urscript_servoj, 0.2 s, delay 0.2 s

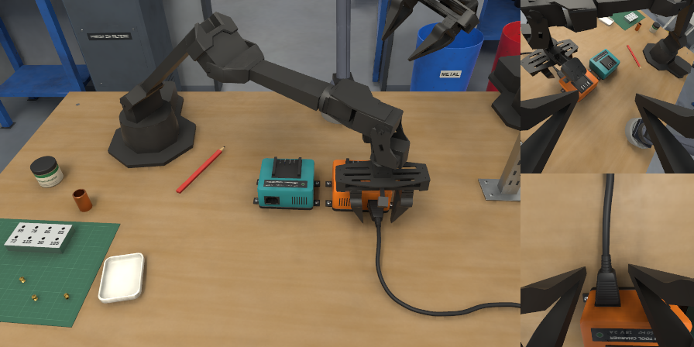R joints 56 49 49 1 79 -118, 379 3 31, 1 4 -100, -11 -99 -4, 49. L joints 73 -13 107 -2 43 -160, 186 61 264, 21 -65 -73, -84 -51 21, 66. Camera 897 -180 617, -74 -3 -67, 2 100 -7
servoj([0.9727, 0.8588, 0.8591, 0.0131, 1.3867, -2.0599]) # right
rq_move(65) # right
servoj([1.2820, -0.2328, 1.8728, -0.0299, 0.7474, -2.7903]) # left
rq_move(0) # left

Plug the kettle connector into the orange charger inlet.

servoj([0.9631, 0.8463, 0.8392, 0.0154, 1.4170, -2.0683]) # right
rq_move(0) # right
